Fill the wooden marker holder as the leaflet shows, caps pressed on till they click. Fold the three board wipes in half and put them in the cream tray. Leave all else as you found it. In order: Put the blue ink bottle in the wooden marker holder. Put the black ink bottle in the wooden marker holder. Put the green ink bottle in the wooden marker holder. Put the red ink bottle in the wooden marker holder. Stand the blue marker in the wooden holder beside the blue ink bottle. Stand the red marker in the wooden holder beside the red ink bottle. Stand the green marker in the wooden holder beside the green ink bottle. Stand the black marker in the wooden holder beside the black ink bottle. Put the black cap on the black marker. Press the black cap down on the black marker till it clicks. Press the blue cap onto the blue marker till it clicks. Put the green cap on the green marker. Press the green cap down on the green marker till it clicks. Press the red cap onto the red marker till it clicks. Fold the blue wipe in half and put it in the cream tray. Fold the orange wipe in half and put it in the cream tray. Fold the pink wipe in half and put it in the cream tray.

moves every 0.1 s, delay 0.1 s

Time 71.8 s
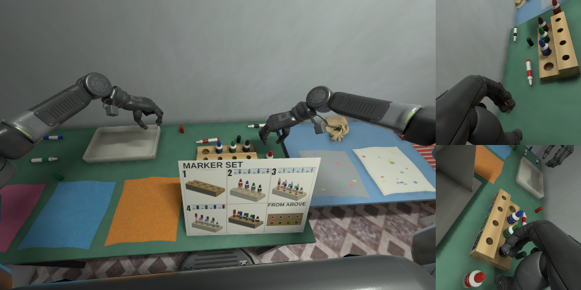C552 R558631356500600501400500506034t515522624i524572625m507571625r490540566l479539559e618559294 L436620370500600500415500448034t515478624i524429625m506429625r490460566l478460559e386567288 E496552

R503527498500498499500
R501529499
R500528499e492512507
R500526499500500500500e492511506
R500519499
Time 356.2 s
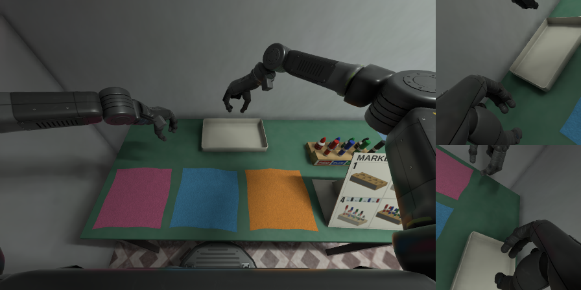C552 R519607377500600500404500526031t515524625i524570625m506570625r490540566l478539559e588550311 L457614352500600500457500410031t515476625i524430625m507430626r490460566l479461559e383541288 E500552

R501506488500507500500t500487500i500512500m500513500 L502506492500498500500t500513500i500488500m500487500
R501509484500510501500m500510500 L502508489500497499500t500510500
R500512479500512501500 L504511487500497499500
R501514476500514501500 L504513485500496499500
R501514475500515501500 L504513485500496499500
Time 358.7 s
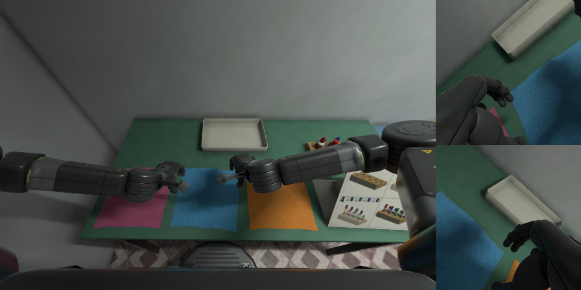C552 R519643322493600500488499599056t515511625i524582625m506582625r490540566l478539559e601572302 L464649320507600500486501401055t515488625i524418625m507418626r490460566l479461559e385569289 E500552

R498521480499510500500 L503519494
R497525483500507500500 L504519495
R496528487500505500500 L504519496e507511503
R497529490500503500500 L503518496e507510503
R497526493 L503515496
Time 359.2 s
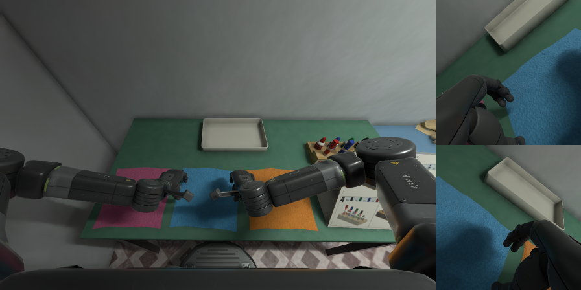C552 R517656315493600501500499600056t515511625i524582625m506582625r490540566l478539559e596584301 L466659318507600500486501401055t515488625i524418625m507418626r490460566l479461559e388575290 E500552

R497520495 L502511497
R498511497 L502506498
R499505498
R500501499
hold
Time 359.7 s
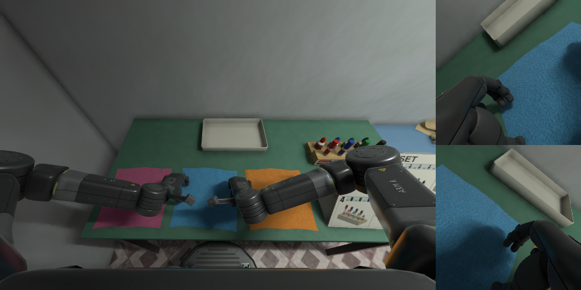C552 R516662314493600501500499600056t515511625i524582625m506582625r490540566l478539559e594588300 L466662317507600500486501401055t515488625i524418625m507418626r490460566l479461559e389578290 E500552

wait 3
R500500500
hold
hold
R501499500
hold
hold
L500500499
R500501499 L500501499
R500503499 L500503499
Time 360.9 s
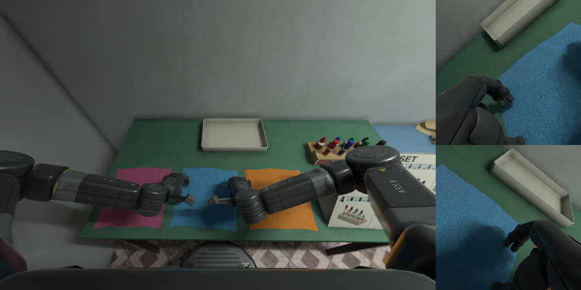C552 R516662314493600501500499600056t515511625i524582625m506582625r490540566l478539559e594588300 L466662317507600500486501401055t515488625i524418625m507418626r490460566l479461559e389578290 E500552

R500504499 L501504499
R501505499e498500501 L501505499
R501505499 L501505500
R500503500 L500504500
R500502500
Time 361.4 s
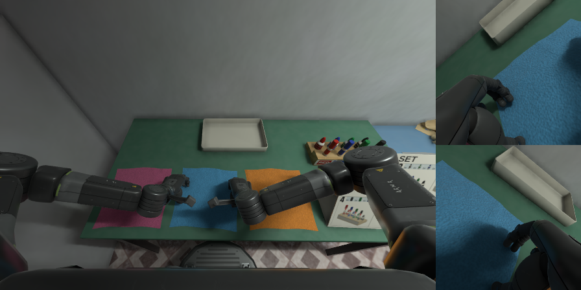C552 R516665314493600501500499600056t515511625i524582625m506582625r490540566l478539559e593588300 L466665317507600500486500401055t515488625i524418625m507418626r490460566l479461559e390579290 E500552

L500500499
R500500499
hold
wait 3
R500500499 L501500499
R500502499 L501501499
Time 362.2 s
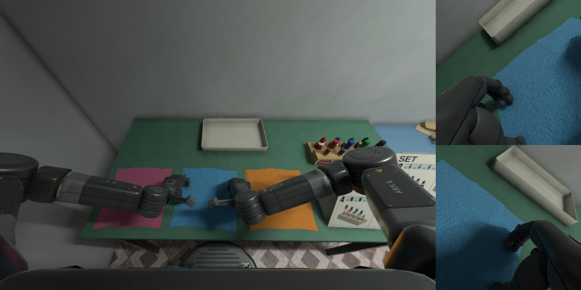C552 R516665314493600501500499600056t515511625i524582625m506582625r490540566l478539559e593589300 L466665317507600500486501401055t515488625i524418625m507418626r490460566l479461559e390580290 E500552

R500503499
R501503499 L500501500
R501503499 L501502500
L501502500
Rt500501500m500500501 L501502499
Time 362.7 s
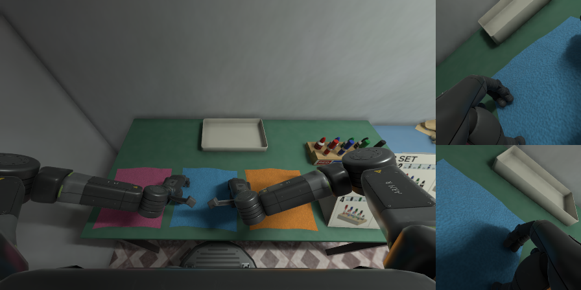C552 R516666314493600501500499600056t515511624i524582625m506582625r490540566l478539559e593589300 L467666318507600500486501401056t515489625i524418625m506418625r490460566l479461559e390580290 E500552

L500502499
hold
Lm500499500
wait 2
Rt500506500i500495500m500495500 Lt500495500i500505500m500505500
Rt500505500
Ri500495500 Li500505500
Rt500505500i499495500m500500501 Li500505500m500505500
R501502499i500495500 Lt500495500i500505500m500505500
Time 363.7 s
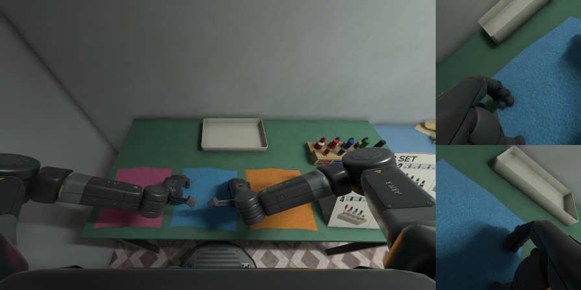C552 R516666314493600501500499600053t515511624i524577625m506581625r490540566l478539559e593589300 L466666318507600500486501401051t515488625i524423625m507420625r490460566l479461559e390580290 E500552

Rt500501500i500495500 Lt501500500i500505500
Rt500499500i500496500 Li500505500m500505500
R501503499i500496500 L500503499i500505500m500505500
Ri500496500 Li500505500m500505500
Ri500496500 L500502498t500499500i500505500m500505500
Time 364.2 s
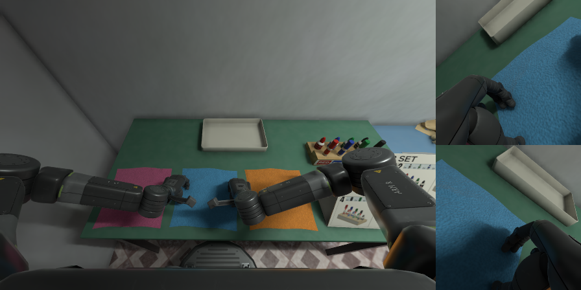C552 R516666315493600501500499600048t515512624i524570625m506581625r490540566l478539559e593589300 L467666318507600500486501401047t515489625i524431625m507422625r490460566l479461559e390580290 E500552

Ri500496500 Li500505500m500501500
Ri500496500 Li500505500
Ri500496500 Li500505500
Ri500496500 Li500505500
Ri500496500 Li500505500m500501500
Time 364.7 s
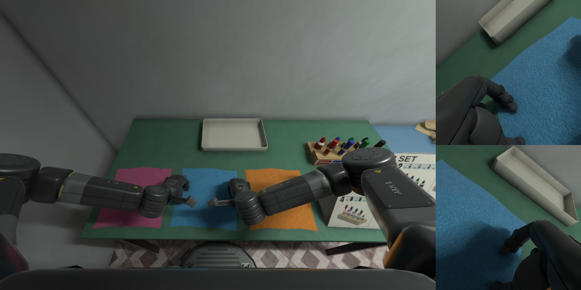C552 R516666315493600501500499600045t515512624i524564625m506581625r490540566l478539559e593589300 L467666318507600500486501401043t515488625i524438625m507422625r490460566l479461559e390580290 E500552

Ri500496500 Li499505500
Ri500496500 L500503498i499505500
Ri500496500 Li500505500
Ri500495500 L500502498i500505500m500501500
Ri500495500 Li500505500
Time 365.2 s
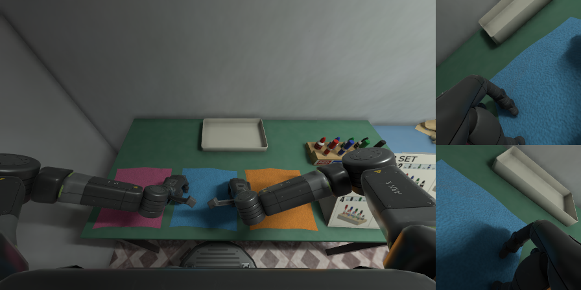C552 R516666315493600501500499600042t515512624i524558625m506581625r490540566l478539559e593589300 L467666318507600500486501401040t515488624i524446626m507421625r490460566l479461559e390580290 E500552

Ri500495500 Li500506499m500501500
Ri500495500 Li500506499
Ri500495500 Lt501492500i499502499m500503500
Ri500495499 Lt501488499i499502499m499505499r500500498l500500498
Rt500504500i499499500m500499500 Lt501484498i499503499m499507499r500500497l501500497
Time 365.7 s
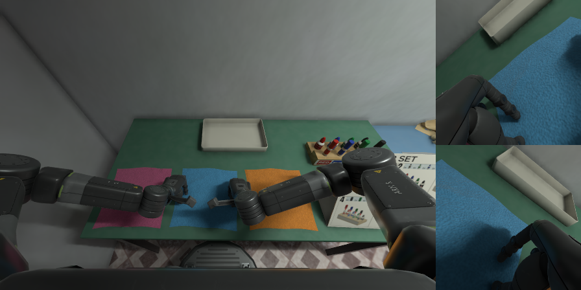C552 R516666315493600501500499600038t515512624i524551626m506581625r490540566l478539559e593589300 L467666318507600500486501401035t515487625i523454624m507421625r490460566l479461559e390580290 E500552

Rt500509500i499498499m500496500r500500499l500500499 Lt501486498m500508499
Rt501514499i498497499m500494499r500500497l501500497 L500502500t501488498i500501499m500507499r500500497l501499497
Rt501514498i499495498m500493499 L500502499t500493499m500507499r500500497
R501502499t501513498i499496499m500492499r500500497 Lm500507499l500500498
Rt501511498i499496498m500492499r500500497l501501498 L500502498t500497500r500500497l500500498
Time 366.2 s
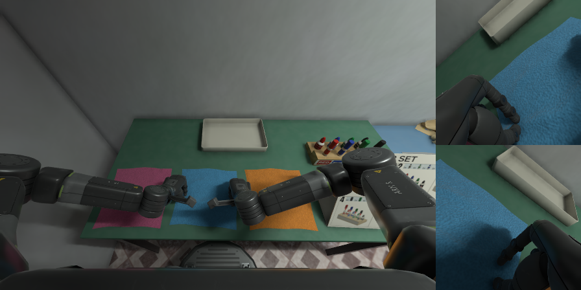C552 R516666314493600501500499600025t515522624i522545624m506579625r490540563l479539557e593589300 L467666318507600500486501401012t516470622i522458622m506428624r490460561l479460555e390581290 E500552

R501502498t500506499l501500498 Ll500500498
Rt500504499i500497499m500493499r500500497l500500498 L500503497t500497500m500504500r500499497l500499498
R500502497t500503500i500499500r500500497l500500498 Lm500505500l500499498
R500503497m500494500l500500498 L500502497
Rt500504500m499494500r500501498l500501498 Lt500496499r499499499l500499499
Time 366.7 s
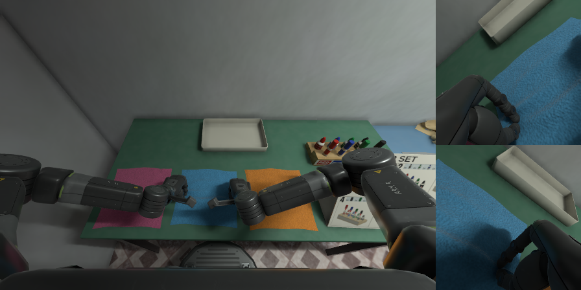C552 R516666315493600501500499600013t516529623i522543623m507573624r491540559l479540554e592590300 L467666318507600501486502401010t516469623i522457622m507430624r490459558l479459552e390581290 E500552

Rt500504499r499501498 Lm499505499l500499499
Rt500505499l500501499 Lm499505499r500499499
Rm500494499r499501499l500501499 Lr500499499
Lr500498499
Rt500505499r500501499l500501499 L500503497
Rr500502499
Rt500505499
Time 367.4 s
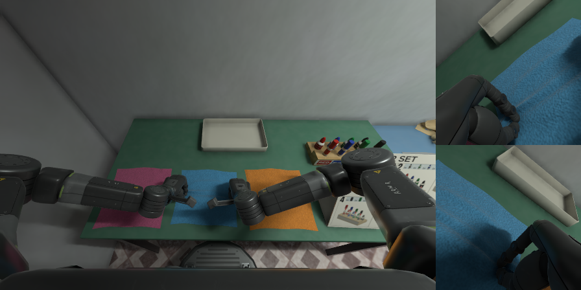C552 R516666315493600501500499600011t516531623i522544623m506569624r490542556l478542551e592590300 L467666318507600501486502401008t515467623i522457623m506432624r490457556l478458551e390581290 E500552

Rm500497500
hold
Rt500505499
Rm500496500
L499502497
hold
hold
Rt500506499 L500503497
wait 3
L500502497
hold
R502502498
L500503497
R501503498
hold
L499502497
hold
